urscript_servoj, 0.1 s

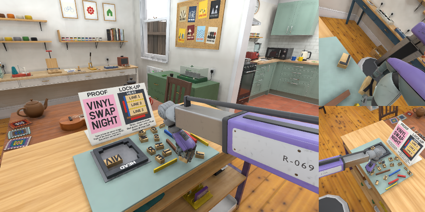R joints -7 80 191 -11 -110 159, 629 20 56, 8 3 -100, -89 -44 -8, 19, tips 15 18 121, 16 71 123, 7 34 81, -8 30 74, -17 31 65. Torso joints 708. Base. Camera 144 388 550, 83 -40 -38, -43 -90 1
servoj([-0.1136, 1.3885, 0.191, -0.1945, -1.9157, 2.7805])
rq_move(202)
set_thumb([0.015, 0.018, 0.121])
set_index([0.016, 0.071, 0.123])
set_middle([0.007, 0.034, 0.081])
set_ring([-0.008, 0.030, 0.074])
set_little([-0.017, 0.031, 0.065])
set_torso([0.708])
set_base([0.000, 0.000, 0.0000])

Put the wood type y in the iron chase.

servoj([-0.1992, 1.4166, 0.192, -0.3417, -1.8653, 2.4737])
rq_move(244)
set_thumb([0.016, 0.026, 0.120])
set_index([0.015, 0.063, 0.122])
set_middle([0.007, 0.033, 0.077])
set_ring([-0.008, 0.029, 0.070])
set_little([-0.016, 0.030, 0.062])
set_base([0.000, 0.000, -0.0001])
